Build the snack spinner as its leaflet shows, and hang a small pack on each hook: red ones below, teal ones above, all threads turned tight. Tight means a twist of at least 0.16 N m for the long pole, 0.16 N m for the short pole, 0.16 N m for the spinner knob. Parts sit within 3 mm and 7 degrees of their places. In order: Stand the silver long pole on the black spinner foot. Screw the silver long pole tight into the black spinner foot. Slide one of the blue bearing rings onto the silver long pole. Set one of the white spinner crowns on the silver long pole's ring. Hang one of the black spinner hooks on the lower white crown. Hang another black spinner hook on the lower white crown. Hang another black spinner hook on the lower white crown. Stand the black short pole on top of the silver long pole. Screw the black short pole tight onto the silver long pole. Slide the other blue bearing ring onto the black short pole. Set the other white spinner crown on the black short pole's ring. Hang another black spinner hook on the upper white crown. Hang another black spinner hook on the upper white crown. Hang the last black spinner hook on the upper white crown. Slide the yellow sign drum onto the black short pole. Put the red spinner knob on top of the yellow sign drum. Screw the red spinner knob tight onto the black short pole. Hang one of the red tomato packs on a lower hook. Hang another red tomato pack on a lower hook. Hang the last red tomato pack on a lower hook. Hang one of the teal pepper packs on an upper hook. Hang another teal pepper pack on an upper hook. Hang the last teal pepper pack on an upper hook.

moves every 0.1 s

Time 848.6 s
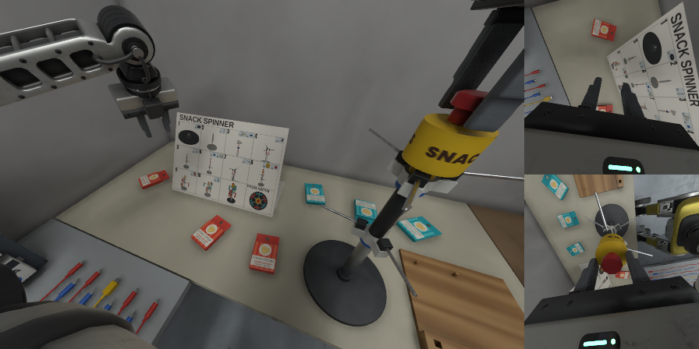C540 R549518294500600500468500405049e586470232 L428553356473591532577500564036e387518295 E520540

R500501500
hold
hold
R500500500500500500494
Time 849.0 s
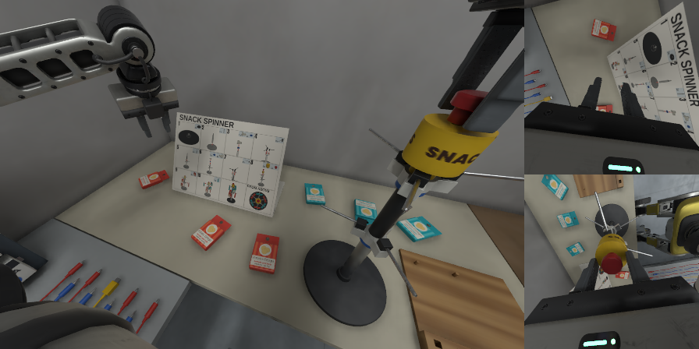C540 R549518294500600500468500405047e586470232 L428553356473591532577500564036e387518295 E520540

hold
R500500500500499500500
R500500500500483500500
R500500500500463500500
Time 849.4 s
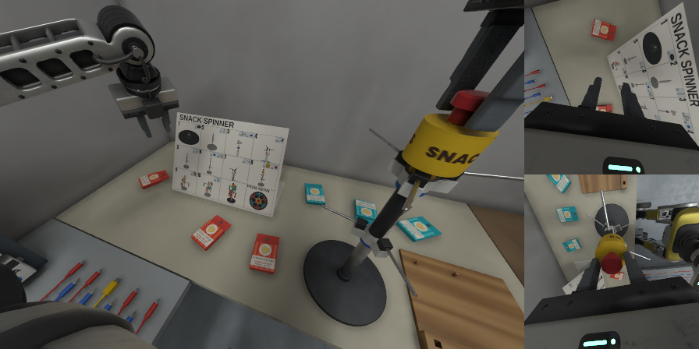C540 R549518294500600500486500401043e587471233 L428553356473591532577500564036e387518295 E520540

R501500500500453500500
R501500500500452500500
R501500499501452500500
R500500499501451500500e509510508
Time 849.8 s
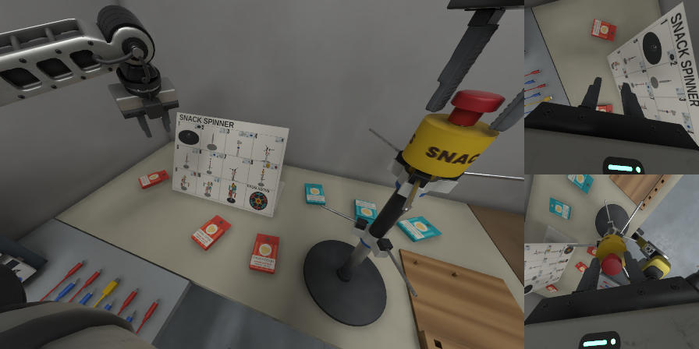C540 R549518294499600501557501418043e592477237 L428553356473591532577500564036e387518295 E520540

R500501500500451499500
R500500500500451499500
R500500500500451500500
R501500500500453500500e505510508
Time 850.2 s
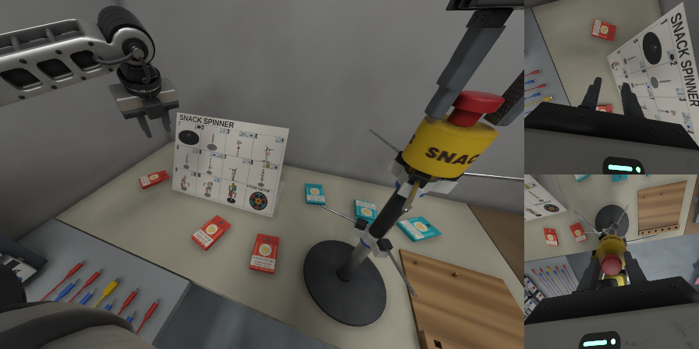C540 R549518294500600500598500479043e596482241 L428553356473591532577500564036e387518295 E520540

R501500500500468500500
R500500500500488500500
hold
hold
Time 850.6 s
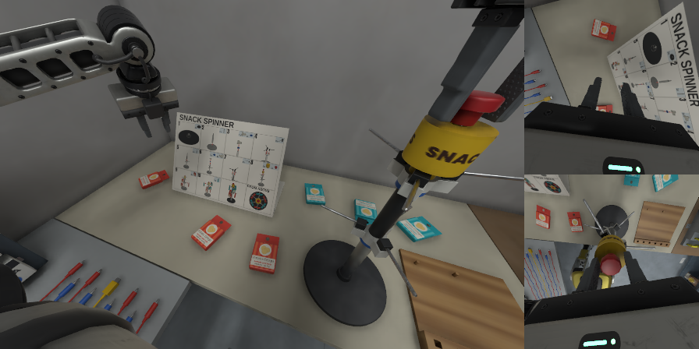C540 R549518294500600500600500499043e596484243 L428553356473591532577500564036e387518295 E520540

R500500500500500500460
R499500500500500500460
R500500500500500500490
R501500500500500500490
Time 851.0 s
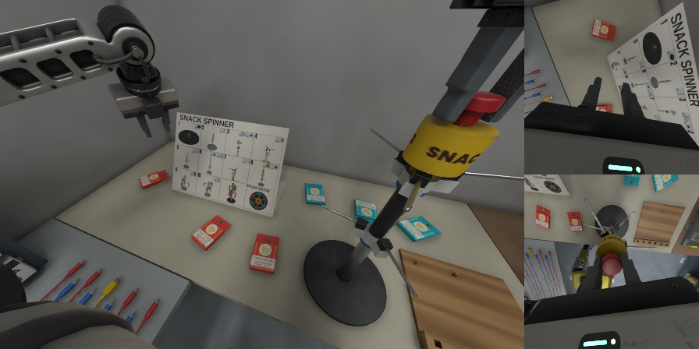C540 R549518294500600500600500499032e596484243 L428553356473591532577500564036e387518295 E520540

R500500500500508500490
R500500500500527500500
R500500500500543500500
R500500499500548500500e493487489
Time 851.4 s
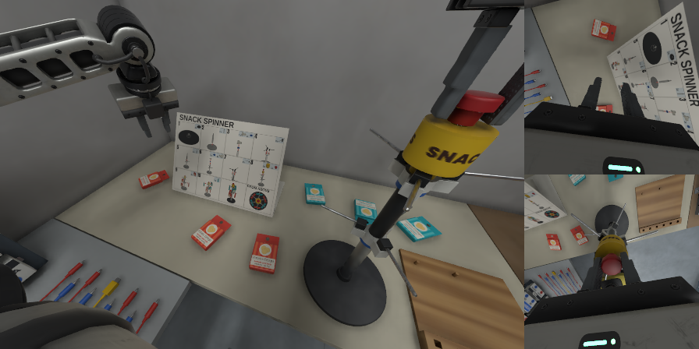C540 R549518294500600500589500454032e595481241 L428553356473591532577500564036e387518295 E520540

R500500499500549500500
R500500500500549500500
R500500500500549500500
R500500500500549500500
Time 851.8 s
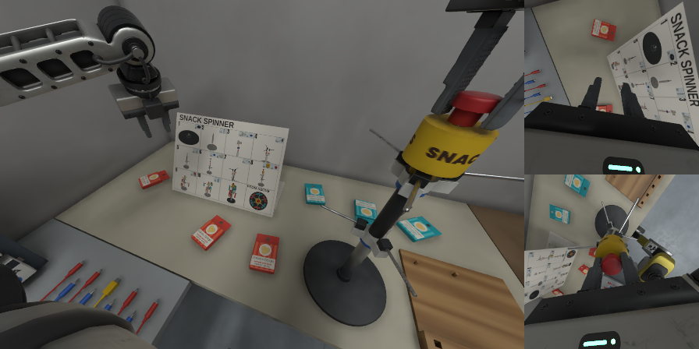C540 R549518293500600500533500406032e592476237 L428553356473591532577500564036e387518295 E520540

R500500500500549500500e487487489
R500500500500549500500
R499500500500541500500
R500500500500522500500
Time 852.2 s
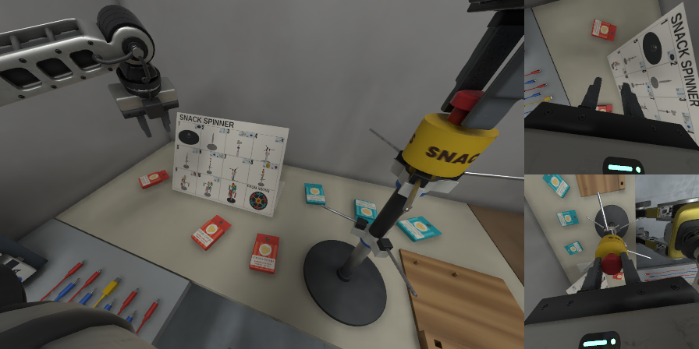C540 R549518293501600500469500405032e586471232 L428553356473591532577500564036e387518295 E520540

hold
hold
R500500500500499500517
hold
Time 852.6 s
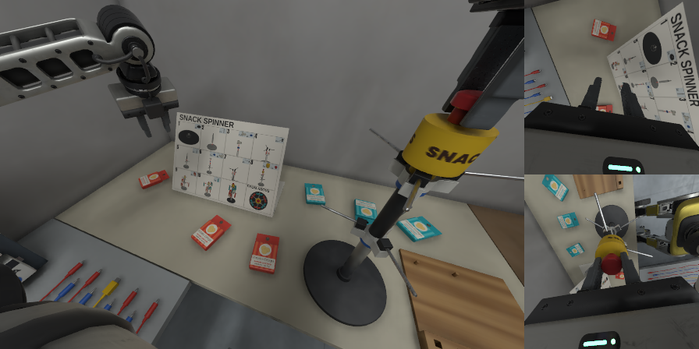C540 R549518293500600500468500405046e586471232 L428553356473591532577500564036e387518295 E520540

hold
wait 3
R500500500500500500494
hold
hold
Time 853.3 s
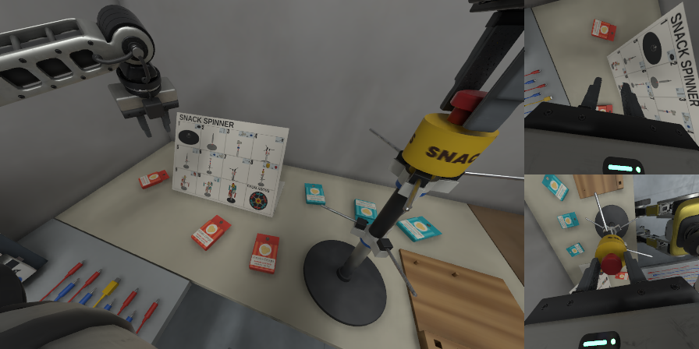C540 R549518293500600500468500405043e586471232 L428553356473591532577500564036e387518295 E520540

hold
R500500500500492500500
R500500500500470500500
R500500500500452500500
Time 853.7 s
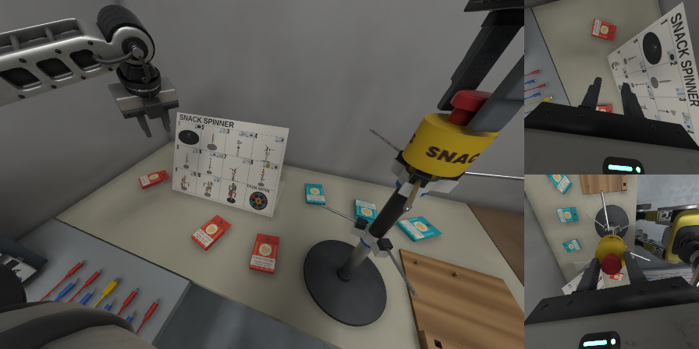C540 R549518293501600500488500401043e588472234 L428553356473591532577500564036e387518295 E520540

R500500500500447500500e512511509
R500500500500446500500
R500500500500446500500
R500500500500446500500
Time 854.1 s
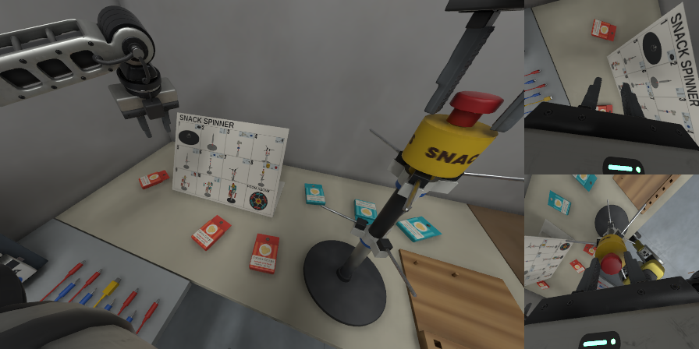C540 R549518293500600500565500424043e593478238 L428553356473591532577500564036e387518295 E520540

R500500500500446500500e507512509
R500500500500446500500
R500500500500445500500
R501500500500445500500
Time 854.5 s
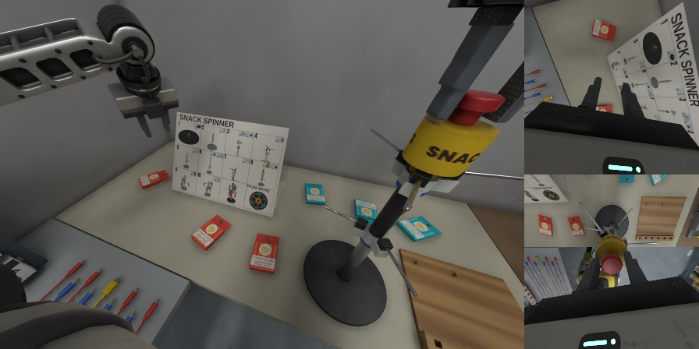C540 R549518293500600500600500498043e596484243 L428552356473591532577500564036e387518295 E520540

R500500500500446500500e504509507
R499500500500446500500e501502502
R500500500500446499500e500499500
R500501500500446499500e501501501
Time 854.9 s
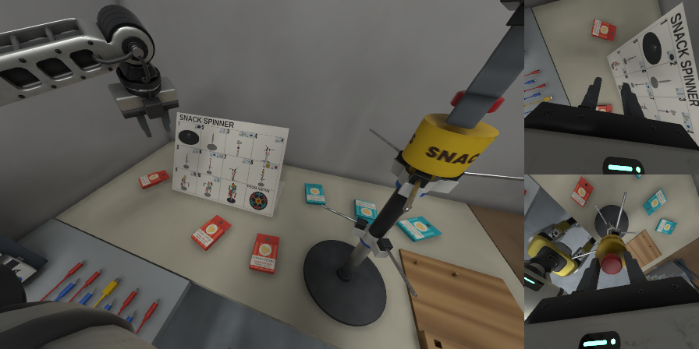C540 R549518294500600500569500573043e597486245 L428553356473591532577500564036e387518295 E520540

R500501500500445500500e500500499
R500500500500445500500e500501500
R500499500500446500500e500500500
R500500500500455500500
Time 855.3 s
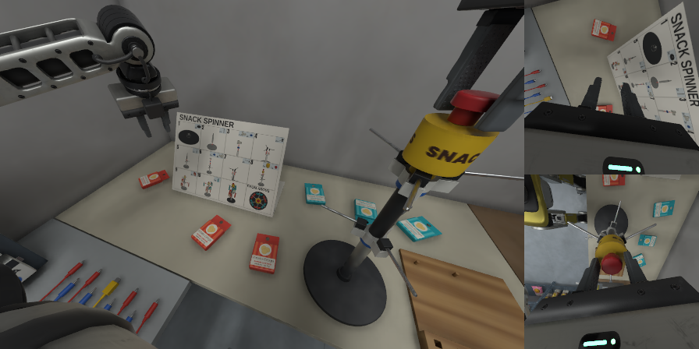C540 R549518293500600500492500600043e597486245 L428553356473591532577500564036e387518295 E520540

R500500500500476500500
R500500500500493500500
hold
R500500500
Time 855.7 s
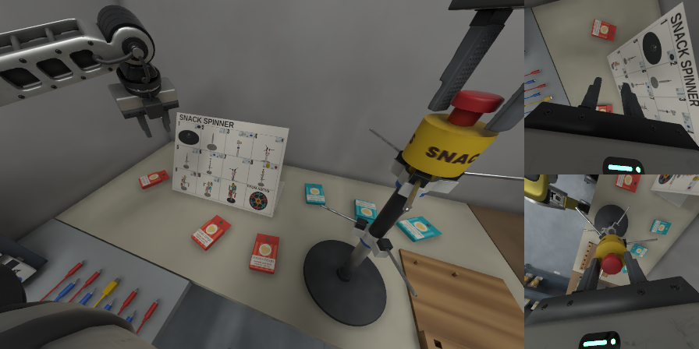C540 R549518293500600501470499595043e598487246 L428553356473591532577500564036e387518295 E520540

R500500500500500500460
R500500500500500500460
R500500500500500500467
hold
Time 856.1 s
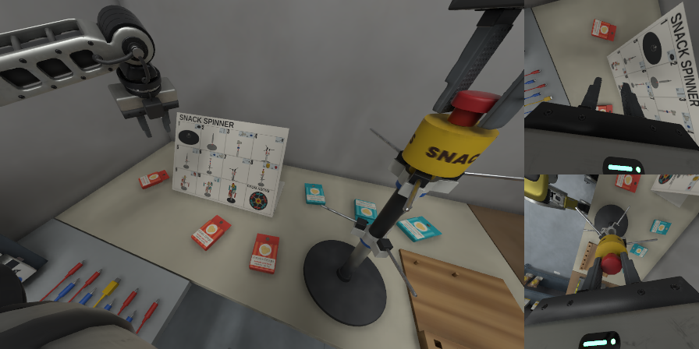C540 R549518293500600501470499595032e598487246 L428553356473591532577500564036e387518295 E520540

R500500500500509500500
R500500500500530500500e496491493
R500500500500548500500
R500500500500554500500
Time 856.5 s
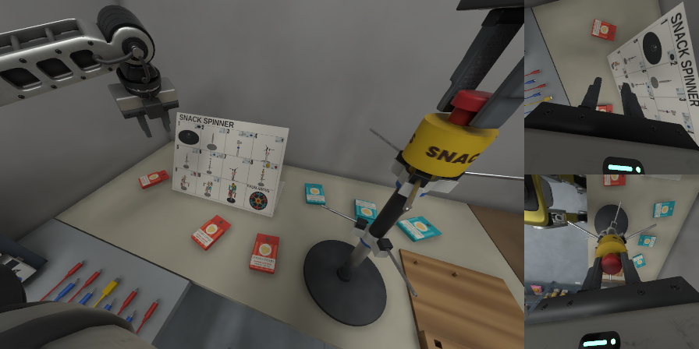C540 R549518294500600500511500599032e597484244 L428553356473591532577500564036e387518295 E520540

R500500500500554500500e493486490
R500500501500554500500
R500500500500554500500
R500500500500555500500e490487489
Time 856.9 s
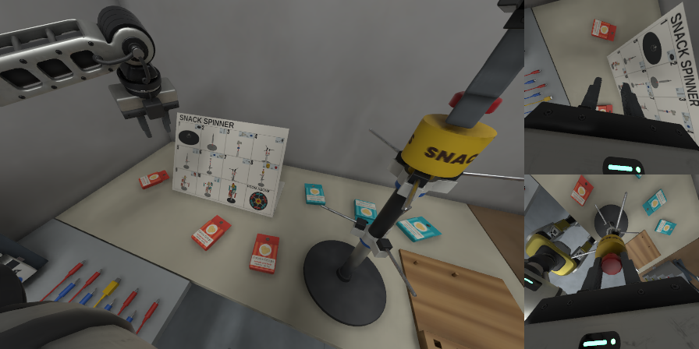C540 R549518294501600500581500558032e594479239 L428553356473591532577500564036e387518295 E520540

R500500501500555500500
R500500501500554500500
R500500501500555500500e487486489
R500500500500556500500e489489491
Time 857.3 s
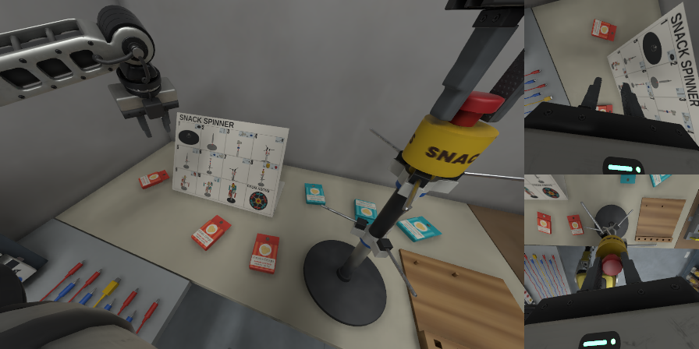C540 R549518294500600500598500480033e588473235 L428553356473591532577500564036e387518295 E520540

R500500500500556500500e494495495
R501500500500556500500e498498498
R501500500500556500500e500500500
R500500500500557500500e500500500
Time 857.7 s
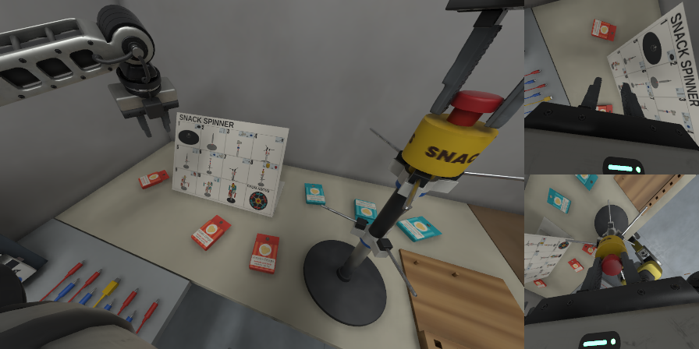C540 R549518294500600500551500414033e587472233 L428553356473591532577500564036e387518295 E520540

R500500500500557500500e501501502
R500500500500556500500e499499500
R500500500500548500500
R499500500500527500500
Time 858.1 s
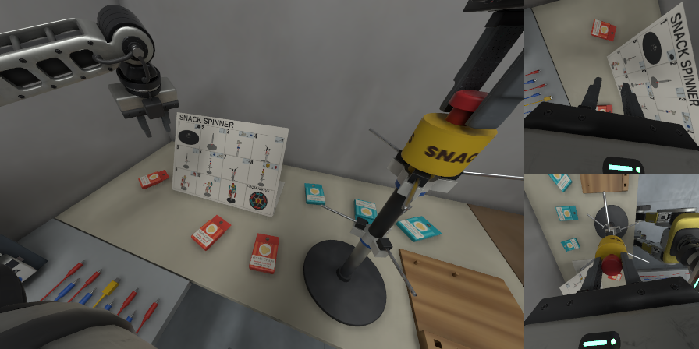C540 R549518294500600500475499403033e586471233 L428552356473591532577500564036e387518295 E520540

hold
R500500501
hold
R500500501500502500517
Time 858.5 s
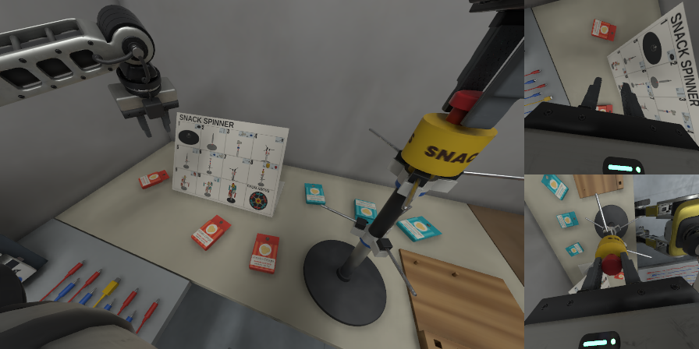C540 R549518294500600499469499405032e586471232 L428553356473591532577500564036e387518295 E520540

hold
hold
hold
hold
hold
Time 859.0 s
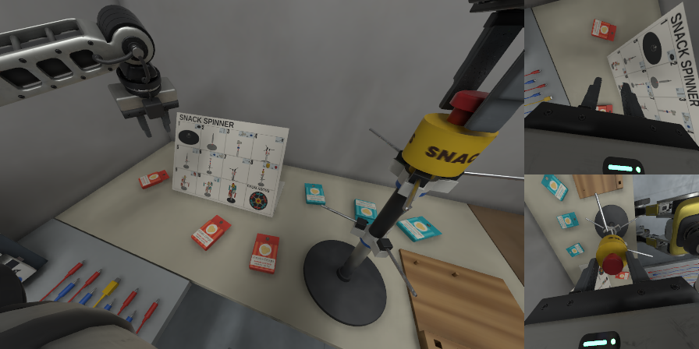C540 R549518294500600499468499405049e586471232 L428553356473591532577500564036e387518295 E520540

R500494500 L506506496498502499540
R500488499 L514513490496505497540
R503484498 L526522483493509495540
R508484497 L536531478490513493518
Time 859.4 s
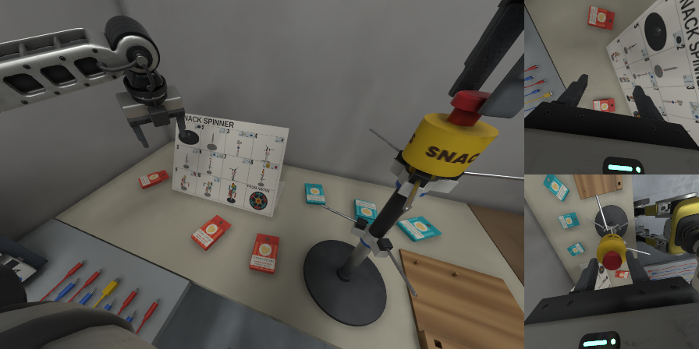C540 R550514293500600499468499405049e585470232 L435558351479594529582500558081e388519295 E520540

R519497494500500499500 L542536474488514492500
R530514490499500498500e524512489 L544538472487515492500
R536525487499500498500e533520488 L544538471486516493500
R539530486499500498500 L543538470486516494500
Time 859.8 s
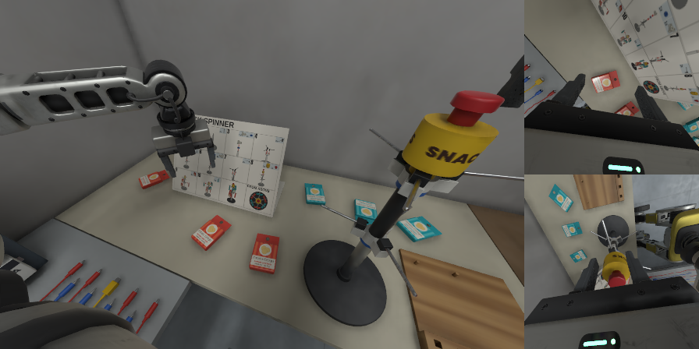C540 R561518289502600499468499405049e594475228 L453575339495599512593500537090e392521300 E520540

R540531486499501498500e532525484 L543538470486515495500e523501522
R539532486499501498500e532529486 L542537471485515496500
R539534489499500498500 L542537471485515497500
R538534491499500498500 L541537471485516497500
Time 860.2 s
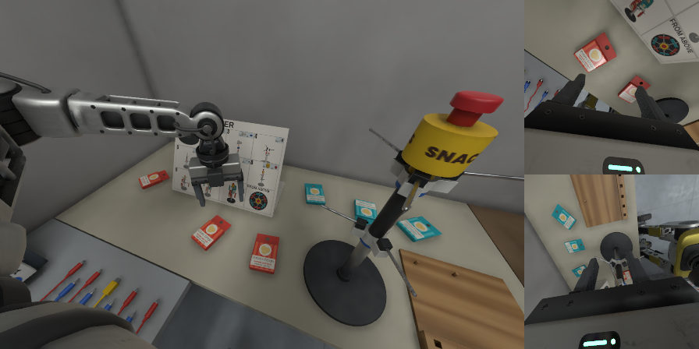C540 R579532283504600498467499406049e608487221 L472592326500600490599501515090e404523311 E520540

R536535492500500498500e521529487 L540536471485516498500
R536537494500500498500e521533489 L540536471485515499500
R536538496499501498500 L539535472486514500500
R535539497 L535532475487513501500
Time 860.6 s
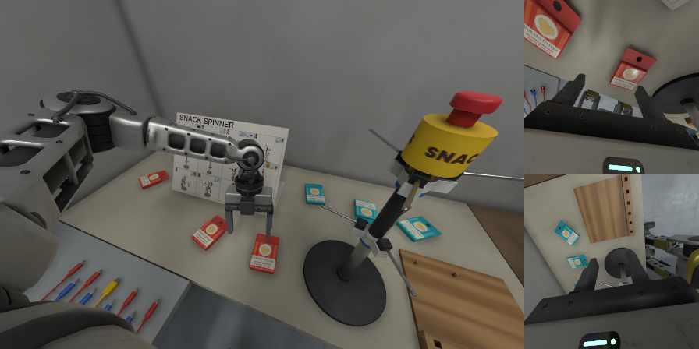C540 R595549281507600497466499406049e617501215 L490608313496595468600501491090e424532321 E520540

R533539498500500498500e512529491 L525523481490510501500
R533540498500500498500e510529493 L516514488494506500500
R534540498e509529492 L507506495498503500500
R534540499499500498500e507525494 L501502499
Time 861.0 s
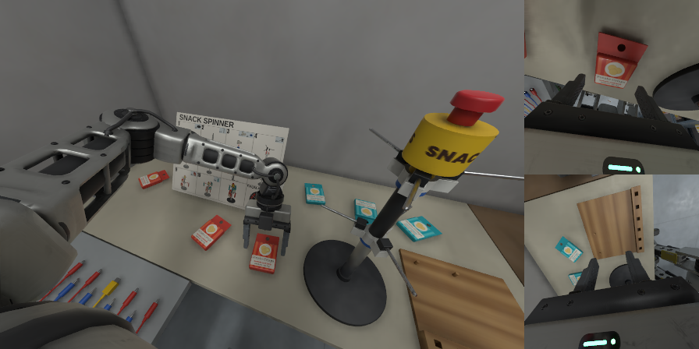C540 R610567280509600496466499406049e621513211 L498615307491590458598500480090e436539323 E520540

R535540499498500493500e504518501
R535538500497500488500e503515506 L500500500
R534533501494500481500e501509517
R530527502492500476500e499503525 L500500500
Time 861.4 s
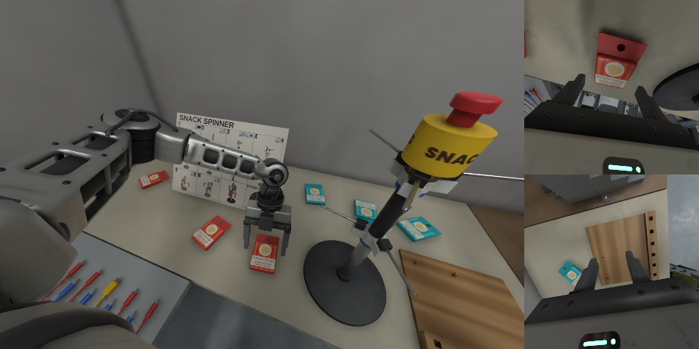C540 R626584279526596490466499406049e623520215 L498616307491591459598500480090e436539323 E520540

R517515503495500483500e499502518
hold
R500499500
hold
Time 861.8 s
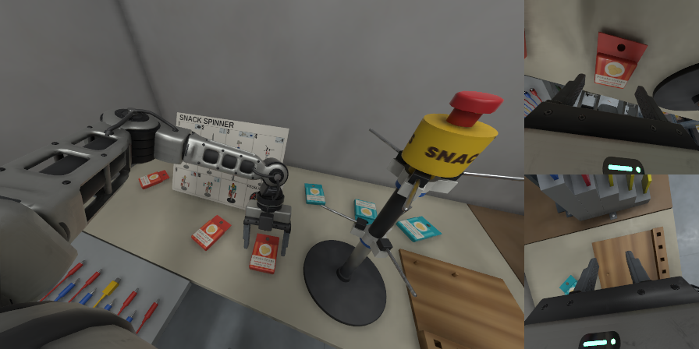C540 R630588280540591486466500406049e623521219 L498615307491591459598500480090e436539323 E520540

L500501500
L500505500
L500509500
L500516500
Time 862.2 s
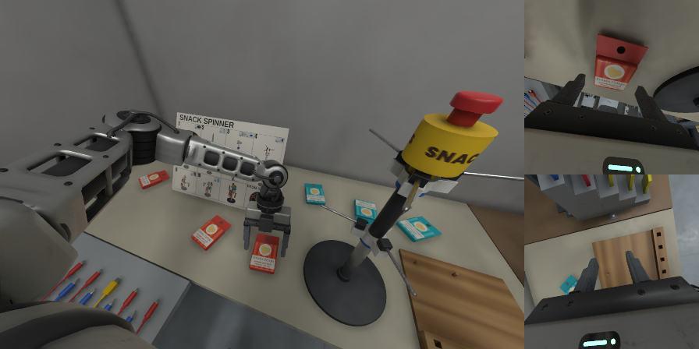C540 R630588280540591486466500406049e623521219 L498617307491591459598500480090e437540323 E520540

L500521500500500499500
L500516500
L500508500
L500503500500500500500
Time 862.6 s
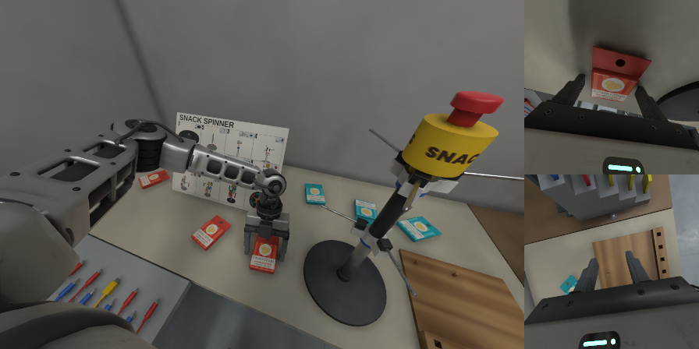C540 R630588280540591486466500406049e623520219 L498624307492591459598500480090e437544323 E520540

hold
hold
L500500500500500500460
L500500500500500500460
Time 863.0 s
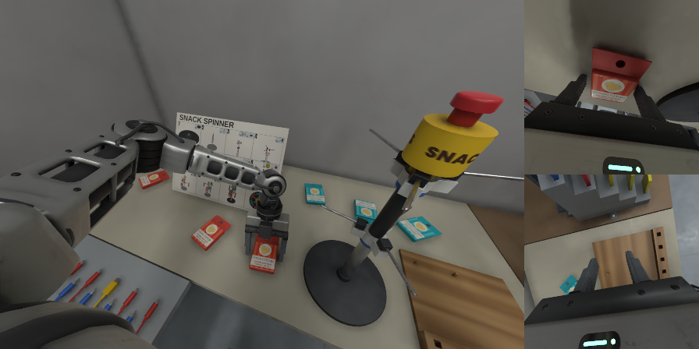C540 R630588280540591486466500406049e623520219 L498624307492591458598500480069e438544323 E520540

L500500500500500500460
L500500500500500500490
L500500500500500500490
L500500500500500500490
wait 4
L501494500
L502487501502503500500
